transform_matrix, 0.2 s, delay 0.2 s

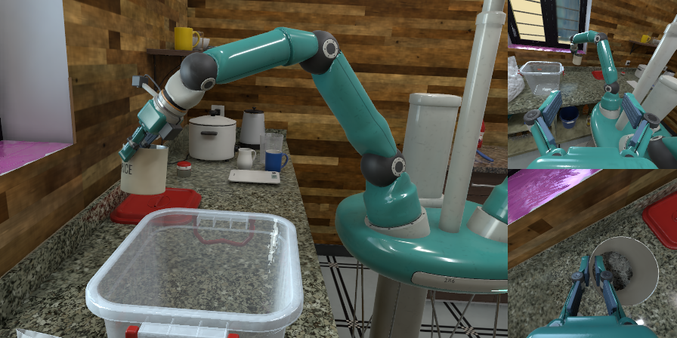R 236 -784 1123, -15 -65 -75, -90 40 -16, 8. L 346 115 1313, -33 -94 -9, -94 31 12, 96. Camera 1020 -512 1324, -96 -1 -27, -3 100 5
right matrix: -0.403 -0.903 -0.152 0.236 -0.650 0.399 -0.647 -0.784 0.644 -0.162 -0.747 1.123; gripper: 0.008
left matrix: 0.080 -0.942 -0.326 0.346 -0.127 0.315 -0.941 0.115 0.989 0.117 -0.095 1.313; gripper: 0.096

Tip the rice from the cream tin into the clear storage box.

right matrix: -0.590 -0.805 -0.063 0.310 -0.544 0.454 -0.706 -0.764 0.597 -0.382 -0.705 1.189; gripper: 0.000
left matrix: 0.080 -0.942 -0.326 0.346 -0.127 0.315 -0.941 0.116 0.989 0.116 -0.095 1.313
